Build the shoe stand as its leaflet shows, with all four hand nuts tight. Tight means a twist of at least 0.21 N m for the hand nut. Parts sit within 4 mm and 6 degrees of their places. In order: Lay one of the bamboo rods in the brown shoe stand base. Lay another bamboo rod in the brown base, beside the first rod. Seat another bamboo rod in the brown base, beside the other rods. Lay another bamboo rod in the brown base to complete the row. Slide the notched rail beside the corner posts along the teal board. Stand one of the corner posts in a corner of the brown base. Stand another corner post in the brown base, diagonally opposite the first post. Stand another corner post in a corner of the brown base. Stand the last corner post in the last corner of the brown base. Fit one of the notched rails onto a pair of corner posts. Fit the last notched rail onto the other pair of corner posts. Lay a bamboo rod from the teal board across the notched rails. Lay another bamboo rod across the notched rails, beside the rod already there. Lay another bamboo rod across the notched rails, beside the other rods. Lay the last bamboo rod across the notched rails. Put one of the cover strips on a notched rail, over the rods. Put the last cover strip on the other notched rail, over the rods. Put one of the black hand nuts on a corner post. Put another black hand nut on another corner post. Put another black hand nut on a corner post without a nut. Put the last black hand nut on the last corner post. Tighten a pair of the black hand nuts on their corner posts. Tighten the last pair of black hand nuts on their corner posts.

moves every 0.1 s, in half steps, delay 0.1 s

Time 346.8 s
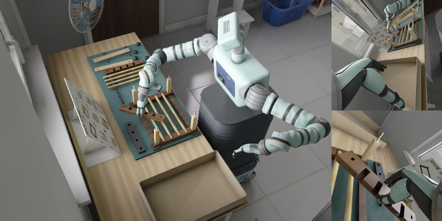C549 R480831537499600500472500404028t510519606i518560607m502560608e501810629 L598794445500600500597500474081t513510603i518411604m503410605e679774472

R582444461500438498500
R586442459500444498500
R587440457498450500500
R586440459498460500500e501474436
R586442459500468500500
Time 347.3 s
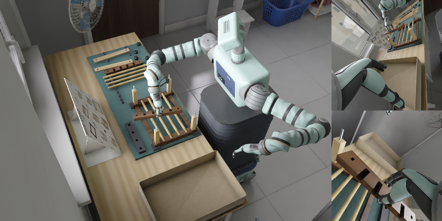C549 R503816526499600499523500403028t510519606i518560607m502560608e498802616 L598794445500600500597500474081t513510603i518411604m503410605e679774472

R586444459500476500500
R582452463500484500500
R560482474
R536510485
R517512494498498498500
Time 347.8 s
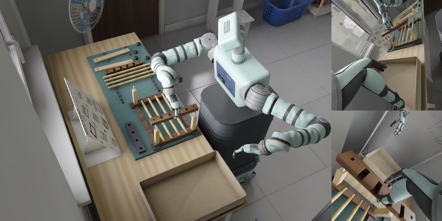C549 R522807516498600500539501408028t510519606i518560607m502560608e500794602 L599794445500600500597500474081t513510603i518411604m503410605e679774472

hold
hold
hold
R505502505502498502500
R507506507503498505500
